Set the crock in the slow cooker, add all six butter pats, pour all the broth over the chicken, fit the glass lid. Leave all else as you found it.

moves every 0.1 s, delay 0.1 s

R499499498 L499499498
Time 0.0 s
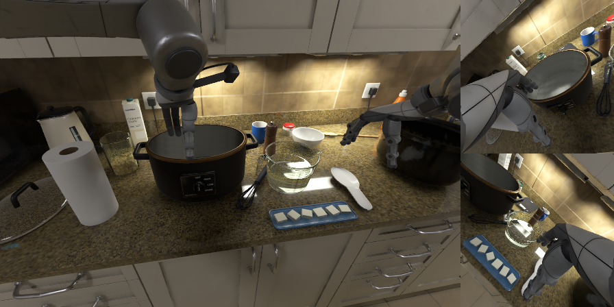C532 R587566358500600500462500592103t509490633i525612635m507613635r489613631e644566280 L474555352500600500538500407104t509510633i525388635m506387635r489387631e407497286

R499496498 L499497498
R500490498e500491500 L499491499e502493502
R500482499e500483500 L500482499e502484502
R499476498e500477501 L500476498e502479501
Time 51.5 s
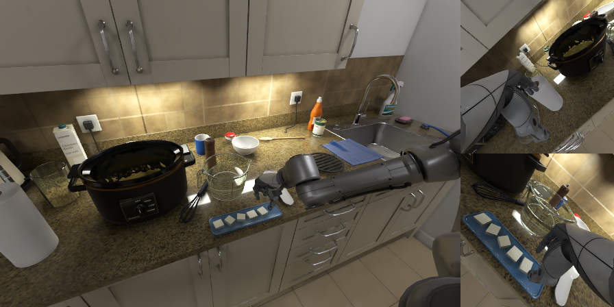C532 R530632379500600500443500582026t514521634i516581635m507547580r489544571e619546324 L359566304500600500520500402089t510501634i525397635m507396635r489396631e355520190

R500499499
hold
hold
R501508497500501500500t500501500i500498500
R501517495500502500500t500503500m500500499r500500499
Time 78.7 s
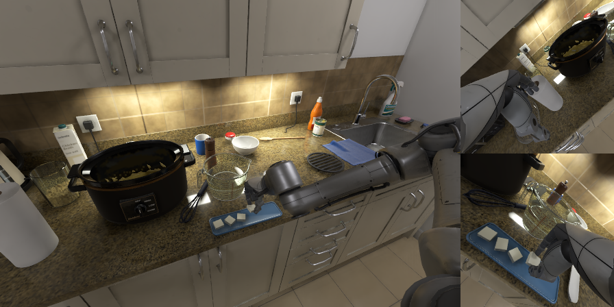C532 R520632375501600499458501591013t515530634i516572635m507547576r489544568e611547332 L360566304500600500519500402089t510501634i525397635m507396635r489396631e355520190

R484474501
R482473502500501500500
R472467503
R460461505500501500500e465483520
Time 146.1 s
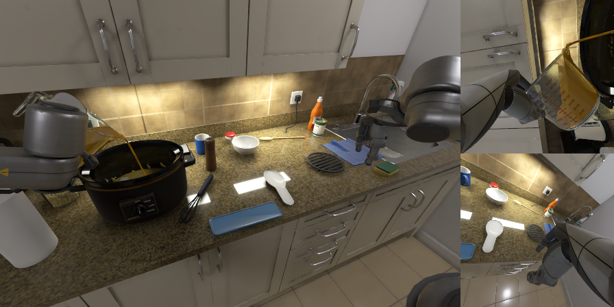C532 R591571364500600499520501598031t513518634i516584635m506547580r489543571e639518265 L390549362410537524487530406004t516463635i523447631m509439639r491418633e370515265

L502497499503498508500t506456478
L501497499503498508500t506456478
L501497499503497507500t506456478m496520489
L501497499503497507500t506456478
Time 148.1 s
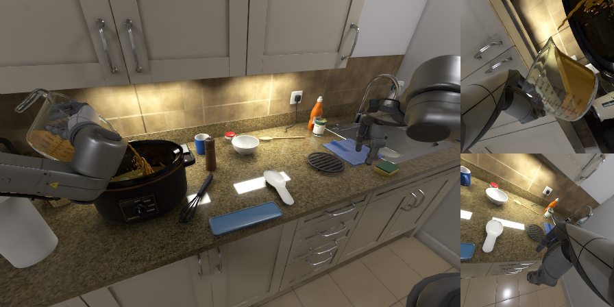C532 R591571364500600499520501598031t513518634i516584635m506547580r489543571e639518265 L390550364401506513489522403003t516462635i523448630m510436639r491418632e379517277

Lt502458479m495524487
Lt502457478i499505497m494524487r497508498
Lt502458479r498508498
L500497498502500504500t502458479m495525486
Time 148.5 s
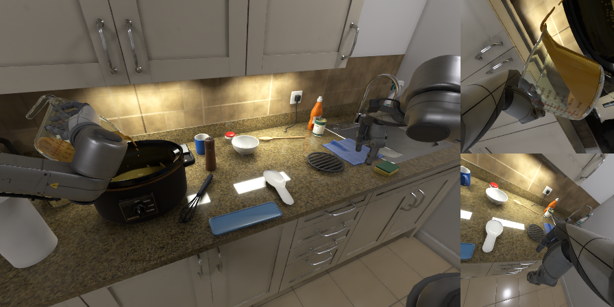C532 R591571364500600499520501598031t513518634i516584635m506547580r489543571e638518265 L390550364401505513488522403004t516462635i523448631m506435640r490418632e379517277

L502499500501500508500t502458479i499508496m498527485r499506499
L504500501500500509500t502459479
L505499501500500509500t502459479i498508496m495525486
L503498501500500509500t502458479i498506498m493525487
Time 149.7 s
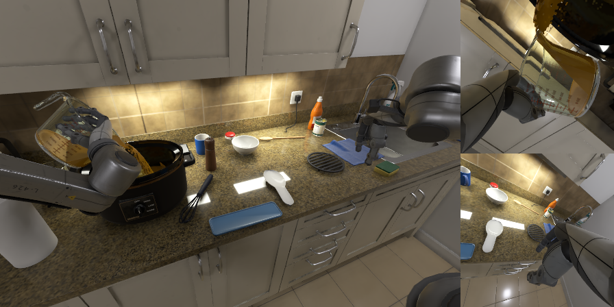C532 R591571364500600499520501598031t513518634i516584635m506547580r489543571e639518265 L395552368406470514484505401004t516462635i522448631m509435640r490419632e388517285

L505493501501500510500t501459479m496528484
L506492501501500510500t501459479
L506493501500501510500t501459479
L505493501499501511500t501459479
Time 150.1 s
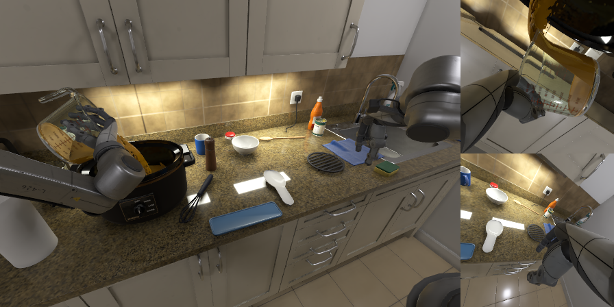C532 R591571364500600499520501598031t513518634i516584635m506547580r489543571e638518265 L398550370411458516483499401004t517461635i522448631m509435640r490419632e391516287

L505493501499500511500t500459479
L506492501499500511500t500459479e500506503
L506492501499500510500t500459479e495511502
L505493500500500510500t500459479r500504500e496513503
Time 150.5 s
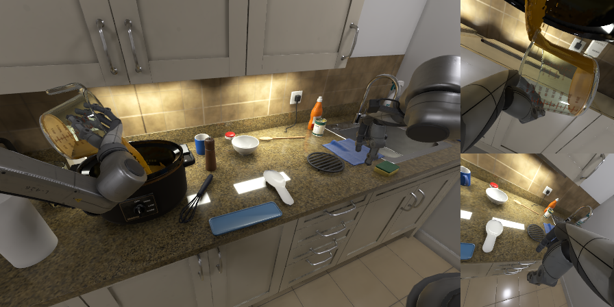C532 R591571364500600499520501598031t513518634i516584635m506547580r489543571e638518265 L401548372417447519483492402003t517461635i522448631m509435639r490420631e392518288

L506494500500500511500t500459479e497513503
L507495500500499511500t500459479i500508496m496528484e498514504
L507495500501499511500t500460480r500504500e499514505
L507494500501499511500t499460480e498513504
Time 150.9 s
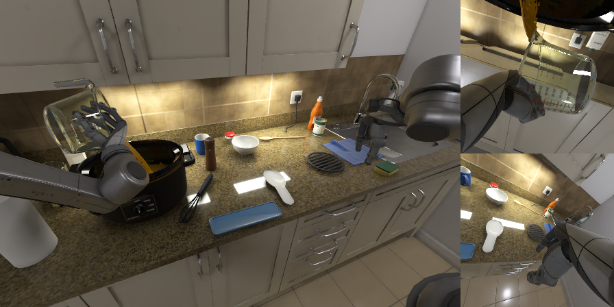C532 R591571365500600499520501598031t513518634i516584635m506547580r489543571e638518265 L405546373425436519485488402003t517461635i524448631m508435639r490422632e390523289

L507495500500499511500t499460479i498508496m496528483r500504500e499513504
L507495500501499511500t499461479e501510504
L506496500501499510500t499461479i498509495r500503500e502508504
L505495499501499509500t499461480e501506503
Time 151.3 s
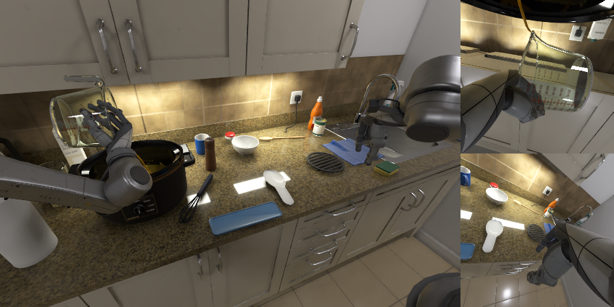C532 R591571364500600499520501598031t513518634i516584635m506547580r489543571e638518265 L409545374434428520489484402002t517460634i524447631m509436639r490424632e390527290

L504495499501499507500t498461480e500506502
L502496498501500505500t498461480r500503500e499507501
L501496498501500505500t498461480i497510495e497507500
L500495498t498461480r500503500e500503501
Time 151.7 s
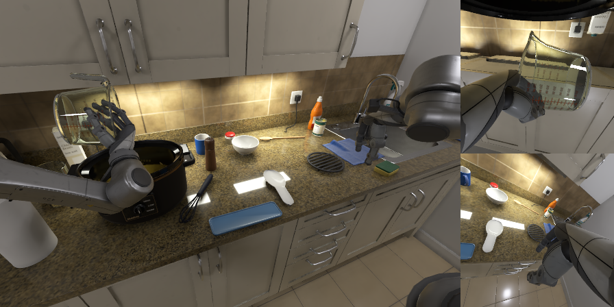C532 R591571364500600499520501598031t513518634i516584635m506547580r489543571e638518265 L410545374439424521490481402002t517460634i523447631m509436638r490425632e389530290

L500496498502500503500t498461480r500504499
L501496498502500503500t498461480
L501495498502500504500t498461480r500503500
Lt498461480r500501500
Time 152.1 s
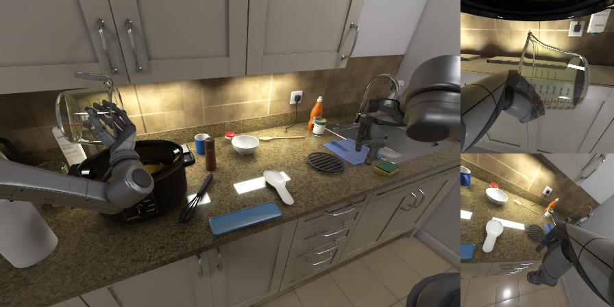C532 R591571365500600499520501598031t513518634i516584635m506547580r489543571e638518265 L411545374440423521491481402002t517460635i521447631m509437638r490427632e389530290

L499496498t497461480r500501500
Lt497461480r500502500
L499496498502500503500t497461480
Lt497461480
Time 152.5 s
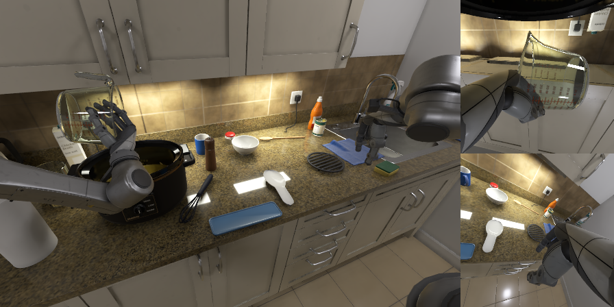C532 R591571364500600499520501598031t513518634i516584635m506547580r489543571e638518265 L411545374441422521491481402002t517460635i521447631m509437638r490427633e389530290

Lt497461480i500511494
Lt496461480
Lt496461480m496526485
Lt496461480r500502500
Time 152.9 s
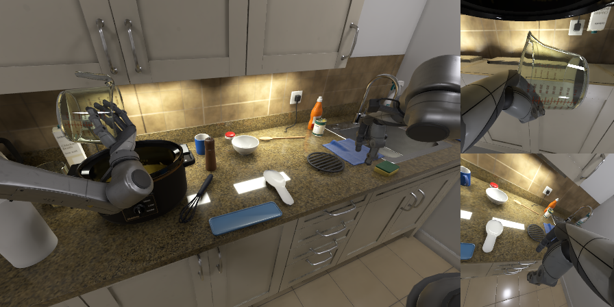C532 R591571365500600499520501598031t513518634i516584635m506547580r489543571e638518265 L411545374441422521491481402002t517460635i521447631m509437638r490427633e389529290

Lt496461480
L499496497t496461480r500502500
L498497497t495461480r500502500
Lt495461480
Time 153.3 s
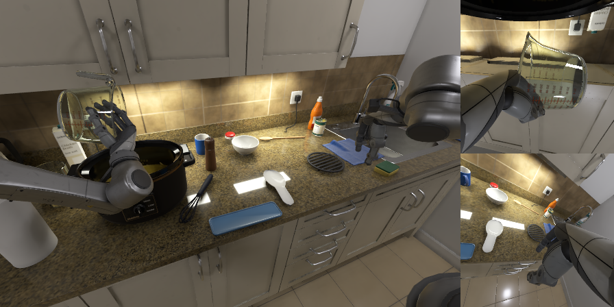C532 R591571365500600499520501598031t513518634i516584635m506547580r489543571e638518265 L411545374441422521491481402002t517460635i521447631m508437638r490428633e389530290

Lt495461479r500503500
Lt495461479i500512494
Lt494461479
L496497496503500497500t494461479r500503499
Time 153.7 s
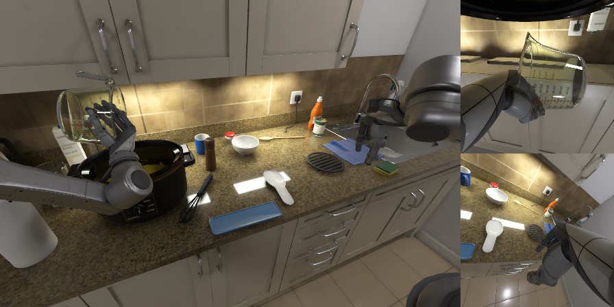C532 R591571365500600499520501598031t513518634i516584635m506547580r489543571e638518265 L411545374441422521491481402002t517461635i519447631m508438637r490429633e389530290

L489500493505500488500t494460479
L484503490507500482500t494459479
L482502489508500481500t494460479i503509495m497523488r499508497
L482502489508501481500t494460479e489510494
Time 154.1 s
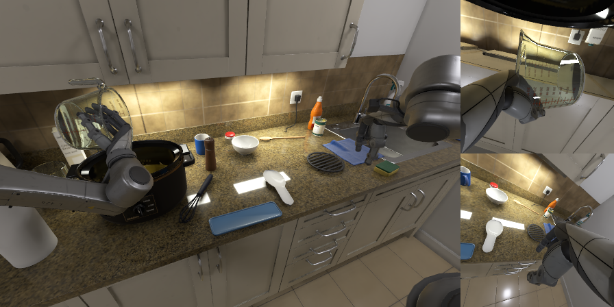C532 R591571364500600499520501598031t513518634i516584635m506547580r489543571e638518265 L404548371423439517487489401002t516462635i521448630m509438637r490431632e384534288

L483502489508501480500t494459479i501508496e489508493
L484501490508501480500t495459479i499505498m496522488
L485500491508501480500t495459480i499504499m496521489
L488500491508502480500t495459479i499505498
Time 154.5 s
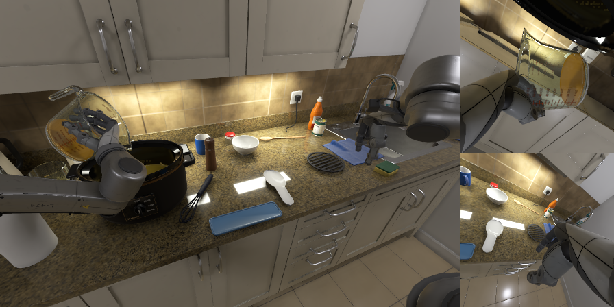C532 R591571365500600499520501598031t513518634i516584635m506547580r489543571e638518265 L397551368407466514484502401002t516462635i523449630m508438637r490431632e378538284

L491499492509503481500t495459479m497523488r499508497
L494498493509504481500t495458479e488506490
L497497494510505481500t495458479e490505491
L500496495510505481500t495458479m497522488e491507492
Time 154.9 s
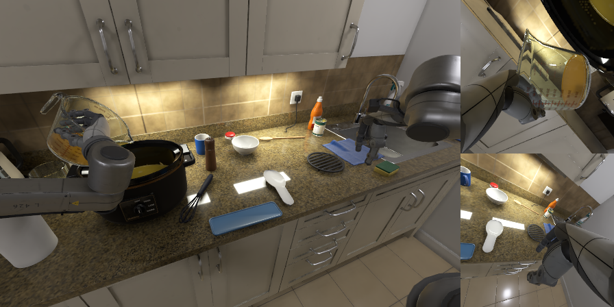C532 R591571365500600499520501598031t513518634i516584635m506547580r489543571e639518265 L394554366402495518482517403002t516463635i523450630m509439638r490428632e373541279

L500496495510505480500t495458479m496521488r499510497e490509491
L499496495510505480500t495458479e490508490
L498496494510505481500t494459479
L500496494510505481500t494459479m496519489
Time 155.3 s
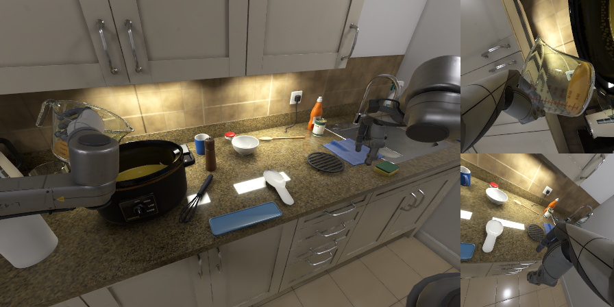C532 R591571365500600499520501598031t513518634i516584635m506547580r489543571e639518265 L394555365406523526483534407002t516462635i523448631m509440637r490427633e368544274

L499496494510505480500t495459479m496519490r498512496
L499496494511505480500t495459479m495517491
L498496494511505480500t495458479e487510484
L498496494510505480500t495458479e489506484
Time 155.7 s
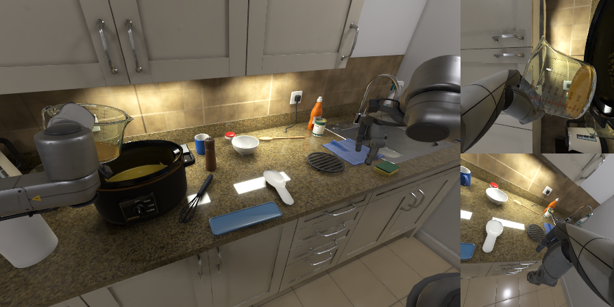C532 R591571365500600499520501598031t513518634i516584635m506547580r489543571e638518265 L394555364420547537489549413001t516463635i523448631m510442636r490427633e363548268

L499496494510505480500t495458479i499506496m495515492r499512496e489509484
L504496496510505482500t495458479e493513489
L511497499509504484500t495457478i499507496m497516491r499511496
L522497502507503487500t495456479m500518490r499509497
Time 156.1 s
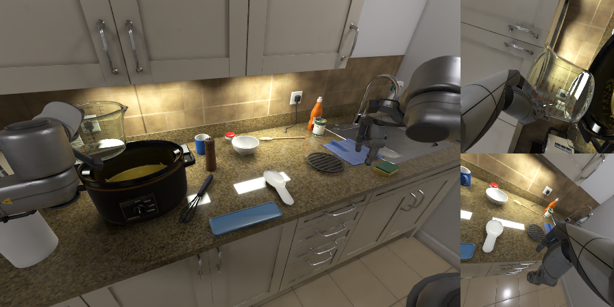C532 R591572365500600499520501598031t513518634i516584635m506547580r489543571e639518266 L396557364438563547499559419003t516464635i522448630m505442636r489431631e360553263

L536498506506503491500t495456478r499506498
L548497509505502495500t495455478e524507534
L556497512504501497500t495455478m500515491r500506498e533502542
L561496513t495455478e540500545
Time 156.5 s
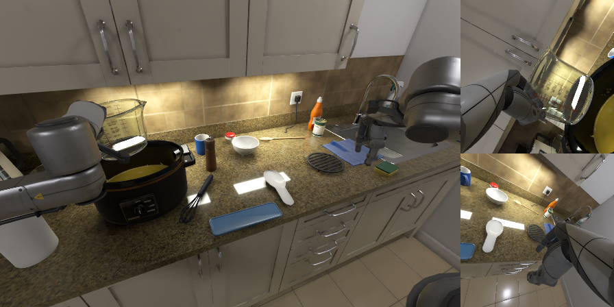C532 R591572365500600499520501598031t513518634i516584635m506547580r489543571e639518265 L416557369446567551502561421003t516465635i522448630m507444636r489431631e370555277

L563497514503501499500t495455477m499513492e545500544
L563496514t495455478m497510495e549501541
R499497497501500500500e499497504 L562496513t495455478e551500537
Re500502503 L562497512t495455478e553499532
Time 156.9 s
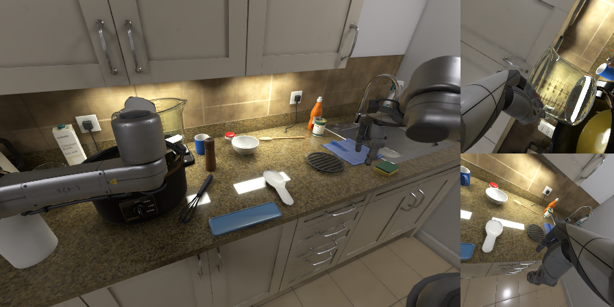C532 R591572365500600500520500598031t513518634i516584635m506547580r489543571e638518265 L443558376446567551502561421003t516465635i522448630m509443636r490429632e391554295

L562497513t495455477m497512493e555496529
L563496513t495455478e557495525
L563496513504501499500t495455477e558497521
L561498513t495455478m499513493e557497516
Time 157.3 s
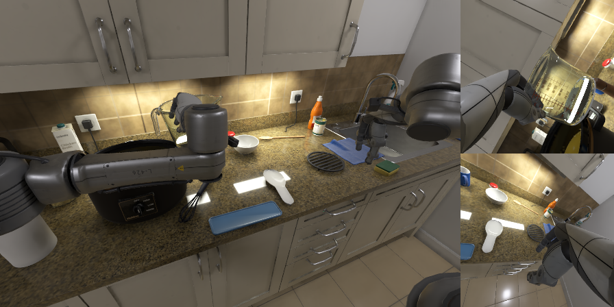C532 R591571364500600500521500598031t513518634i516584635m506547580r489543571e638518265 L471557383446567551502561421003t516465635i522448630m507443636r490429632e416551306

L557503512t495455477e556499511
L551511511503502499500t495454477m498512493
R499498498 L541523509t495455477m497510495
L531536506t495455477e533518501
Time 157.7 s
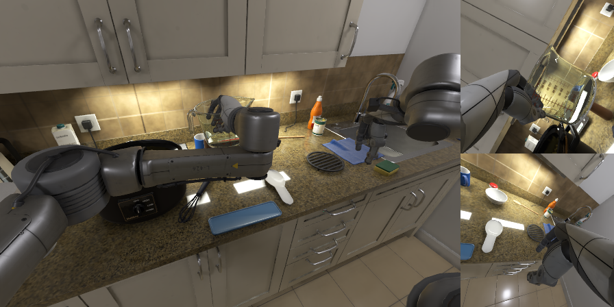C532 R590571364500600500520500598031t513518634i516584635m506547580r489543571e637518265 L494564389447567552501561421003t516465635i522448630m508443636r490429632e438553309

L523547504t495455477m498511494e525510499
L516555502t495455477e520501499
L509557501t495455477e519495499
L504554500t495455477e517501498
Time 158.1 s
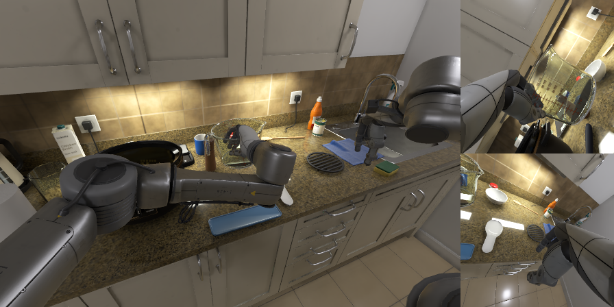C532 R590571364500600500520500598031t513518634i516584635m506547580r489543571e638518265 L503589391447567552500562421003t516465635i522448630m509443636r490429632e448555309

L500546499t495455478m497510495r499509497e511514497
L497538498t506454477m497514492r499507498e506521497
L496525498t506454477
L497513497t506454477
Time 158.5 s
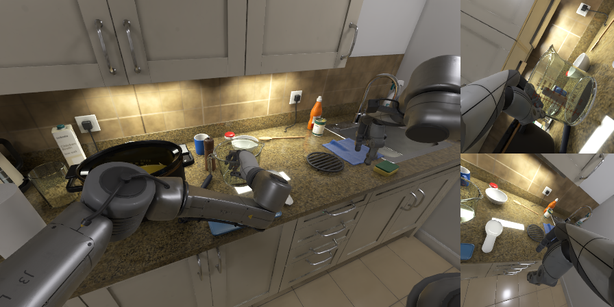C532 R590571364500600500520500598031t513518634i516584635m506547580r489543571e638518265 L502607392447567552501562421003t516465635i522448630m509443636r490428632e451562308

Lt506454477
L500497497t506454478
Lt506454478
Lt506454477
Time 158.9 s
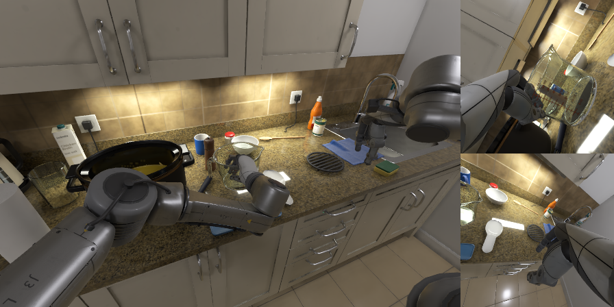C532 R590571364500600500520500598031t513518634i516584635m506547580r489543571e638518265 L502609392447567552501562421003t516465635i522448630m509443636r490428632e451563308

L499496498503500498500t506454477
L498497498t506454477
L496504497504498501500t506454477
L493513497505496503500t506454477
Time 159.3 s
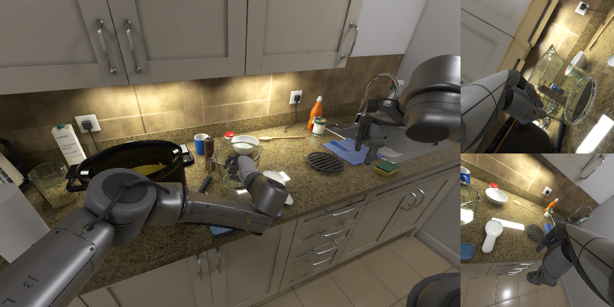C532 R590571364500600500520500598031t513518634i516584635m506547580r489543571e638518265 L501611392447567552501562422002t516464635i522448630m509443636r490428632e452564308

L491517498505495504500t506454477
L491517498504496504500t507454477
L493514497504497502500t507454477e507521495
L495510497504498501500t507454477e506521495
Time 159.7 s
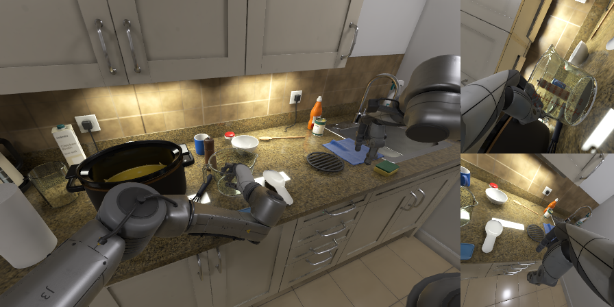C532 R590571364500600500520500598031t513518634i516584635m506547580r489543571e638518265 L497619392440562550502564423003t516465635i522448630m509443636r490428632e454572306

L496507497t507454477
L497505497t507454477
L498504498502500500500t507454477r499508497
L499502498500500500500t507454477
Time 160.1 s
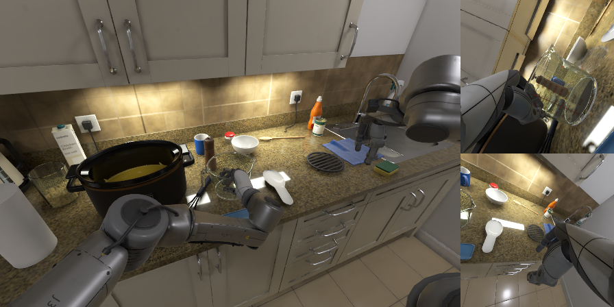C532 R590571364500600500520500598031t513518634i516584635m506547580r489543571e638518265 L496623392439561550502564424002t516464635i522448630m509443636r490428632e455576305

L499502499496500501500t507455477i500508496
L498505500492500502500t505464484i500507497m496513494r499506498
L498505499493500500500t501486496i499503499m498505498r500502500
L498504498497501498500t500502501i498500500m501501500r500499501
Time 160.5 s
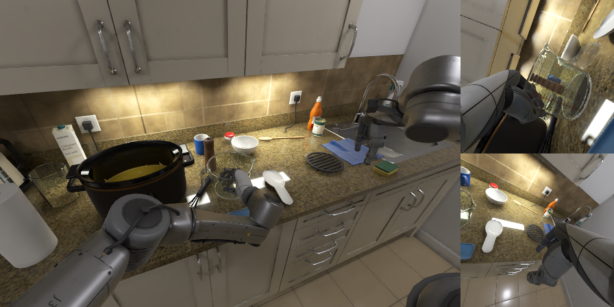C532 R590571365500600500520500598031t513518634i516584635m506547580r489543571e637518266 L496624393437564544500557418002t516462635i524446631m507441637r489429631e455575306

L497502498499504495500t500503500i499500499m502501499
L497500497499507492500m501501499r500499500
L497499496498509490500t500502500i500501499m500501499r500499499
L496498496498511488500t499503500i500498500m500499499r500498499
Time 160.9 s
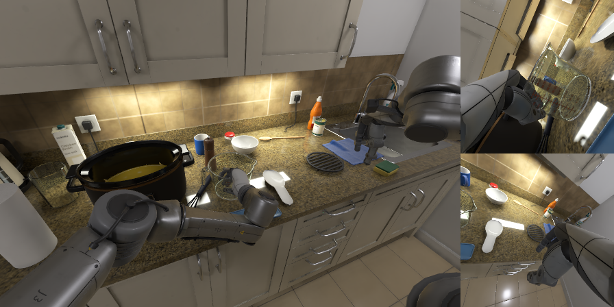C532 R590571365500600500520500598031t513518634i516584635m506547580r489543571e637518266 L496624393448571548498555417006t516465635i523445631m510440637r490426632e446573307

L496497496497513487500t499505500i500491502m500494499r500494500
L497496497497513487500t499506499i501481503m500488498r500491500e466490501
L498497498498508491500t499506499i501477503m498489499r499490500e480495500
Lt499507499i501481502m499490499r499491500
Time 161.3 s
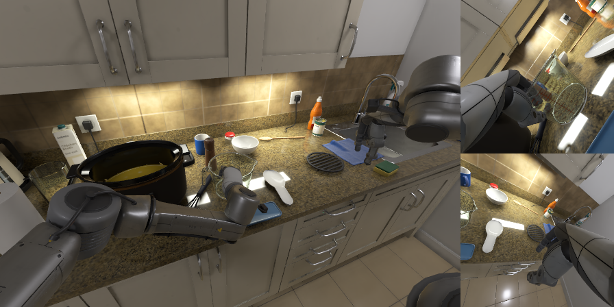C532 R590571365500600500520500598031t513518634i516584635m506547580r489543571e638518266 L496624393469579552493553416027t515471634i524427634m509428635r490416631e433570308

Lt499508499i501487501m499491500r499491500
Lt499507500m499493500
Lm498496500r500498500
Li500501500r500501500
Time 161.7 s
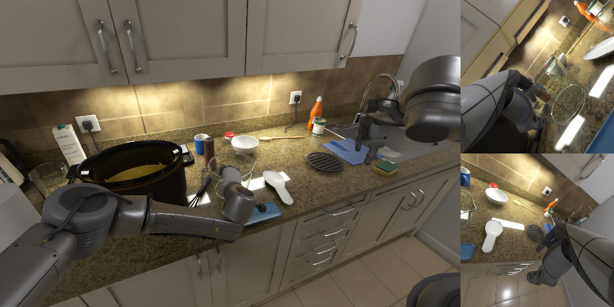C532 R590571365500600500520500598031t513518634i516584635m506547580r489543571e638518266 L496624392469580552493553415047t514480634i525415635m507419635r489408631e432570307

Lr500502500
L498499499i500502500r500502500
Lt500499500i500502500r500503500
Li500503500r500503500
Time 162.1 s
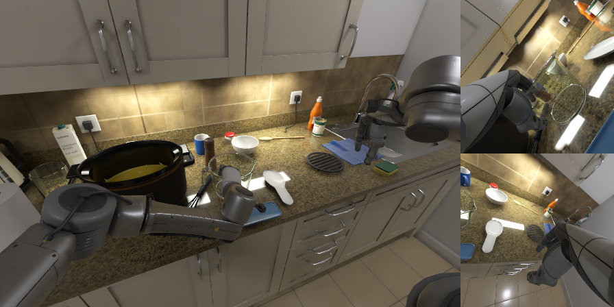C532 R590571365500600500520500598031t513518634i516584635m506547580r489543571e638518266 L495624393469580552493553415046t514480634i525417635m506419635r489411631e432570307

Lr500503500
Lr500503500
L499495498500502499500r500503500
L498486496499505496500
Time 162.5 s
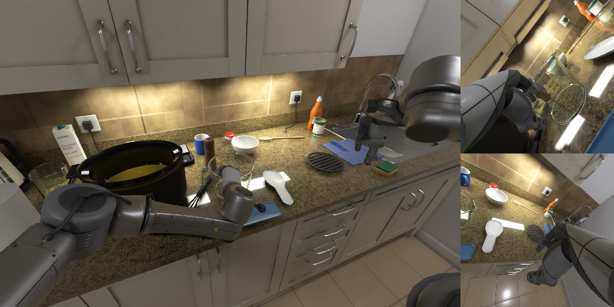C532 R590571365500600500520500598031t513518634i516584635m506547580r489543571e638518266 L495623392470580552492553415045t514480634i525419635m506419635r489415632e431570307

L497476495498506494500r500502500
L497471494499505494500r500503500e482481500
L497467493499504496500
L497463492499503498500
